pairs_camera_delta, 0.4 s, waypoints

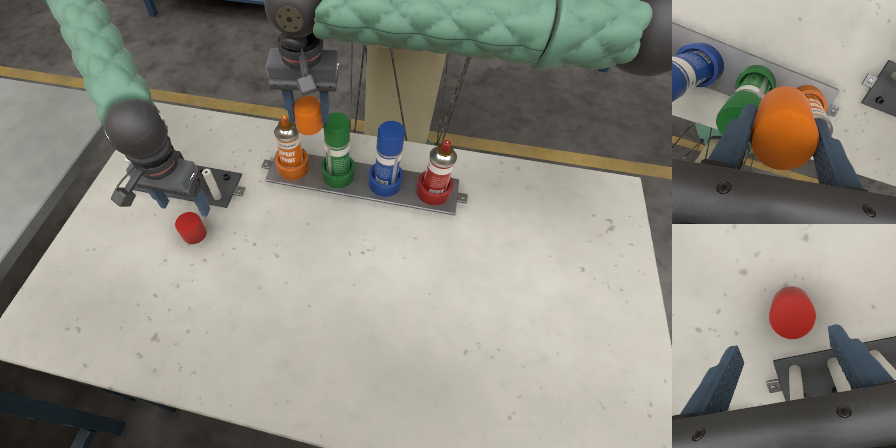R -300 -37 810, 3 53 85, -97 -18 15, 78. L -50 -201 754, 3 53 85, -100 -6 7, 49. Base. Camera 764, -3 -53 -85

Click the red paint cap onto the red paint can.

R: position x=-13 y=+11 z=+13 rotation rx=-0.2 ry=-0.2 rz=+0.2 | L: position x=-56 y=-40 z=+44 rotation rx=+0.1 ry=-0.1 rz=+0.1 grip=-3 | base forward=+0 left=+0 turn_left=+0.0
